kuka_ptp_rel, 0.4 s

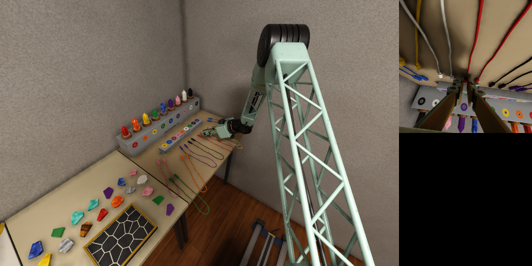R joints 6 59 103 109 47 20, 964 136 29, 51 65 -57, -79 62 0, 10. Torso joints 155. Base. Head -2 40. Camera 66 207 774, 77 -3 -64, -4 -100 0

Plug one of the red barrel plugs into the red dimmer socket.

PTP_REL {A1 0.72, A2 -4.68, A3 0.75, A4 -6.37, A5 -1.18, A6 5.44}
GRIP(0.0)
